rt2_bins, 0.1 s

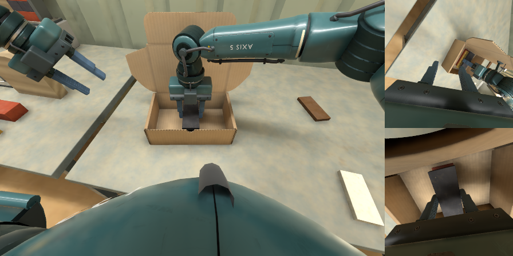R 447 49 904, -1 0 -100, 11 -99 0, 51. L 401 287 1035, 23 -47 -85, 35 -77 53, 50. Base. Head 6 51. Camera 105 8 1257, 62 7 -78, 11 -99 0

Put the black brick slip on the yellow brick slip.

0 128 128 125 128 128 128 157 128 128 128 128 128 128 139 128 128 128 128 128
